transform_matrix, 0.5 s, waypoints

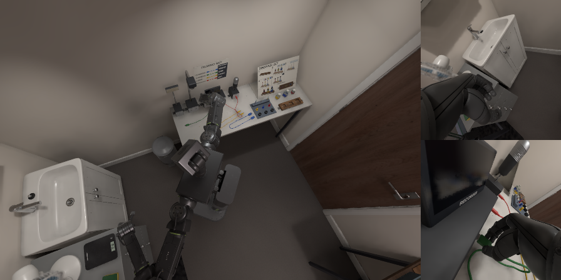R 212 -719 864, 0 -3 -100, -79 -62 2, 11, tips 12 27 104, 19 51 105, 6 51 105, -9 36 47, -18 35 43. L 364 383 1073, -18 -7 -98, -92 -33 19, 26, tips 13 -20 104, 20 -59 105, 5 -59 105, -9 -34 56, -18 -33 50. Base. Camera -59 173 2239, 12 -37 -92, -94 -33 1
right matrix: 0.619 -0.786 -0.004 0.212 -0.786 -0.618 -0.028 -0.719 0.020 0.020 -1.000 0.864; gripper: 0.011; thumb: 0.012 0.027 0.104; index: 0.019 0.051 0.105; middle: 0.006 0.051 0.105; ring: -0.009 0.036 0.047; little: -0.018 0.035 0.043
left matrix: 0.337 -0.923 -0.184 0.364 -0.941 -0.331 -0.065 0.383 0.000 0.195 -0.981 1.073; gripper: 0.026; thumb: 0.013 -0.020 0.104; index: 0.020 -0.059 0.105; middle: 0.005 -0.059 0.105; ring: -0.009 -0.034 0.056; little: -0.018 -0.033 0.050
base: 0.000 0.000 0.000

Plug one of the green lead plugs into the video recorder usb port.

right matrix: 0.601 -0.799 0.002 0.217 -0.798 -0.600 -0.048 -0.724 0.040 0.027 -0.999 0.864; gripper: 0.000; thumb: 0.015 0.051 0.095; index: 0.017 0.039 0.101; middle: 0.005 0.040 0.099
left matrix: 0.337 -0.923 -0.184 0.364 -0.941 -0.331 -0.066 0.383 0.000 0.195 -0.981 1.073; little: -0.018 -0.032 0.050
